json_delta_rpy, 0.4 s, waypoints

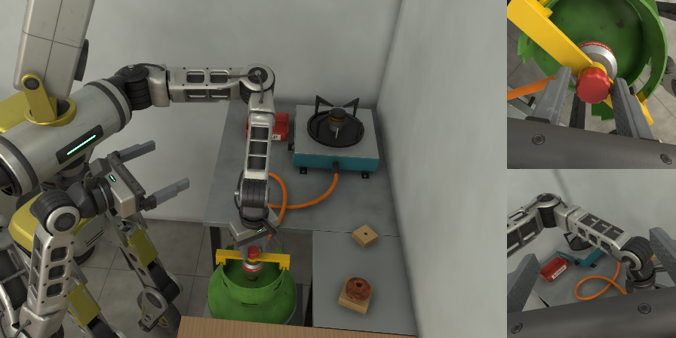R 327 30 430, 27 96 -7, 96 -28 -10, 110. L 434 179 78, 0 0 -100, -47 -88 0, 42. Base. Camera 819 -405 1017, -41 61 -68, 83 56 1

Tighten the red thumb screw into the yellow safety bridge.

{"right": {"position": {"x": 0.2, "y": -0.1, "z": 0.2}}, "left": {"position": {"x": 0.2, "y": -0.3, "z": 0.2}, "rotation": {"roll": -0.1, "pitch": 0.4, "yaw": 50.0}}}
